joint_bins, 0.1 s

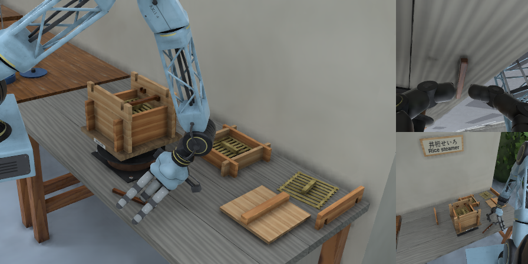R joints 25 46 6 118 16 45 110, 491 -78 46, -34 40 -85, -80 -60 3, 17, tips 0 -22 158, 30 123 158, 0 19 160, -30 124 158. Torso joints 474. Base. Camera 79 -1117 847, 42 78 -46, 89 -44 6

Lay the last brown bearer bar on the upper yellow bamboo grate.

119 118 124 140 127 110 135 28 128 128 128 128 128 128 128 128 128 128 128 128 128 128 128 128
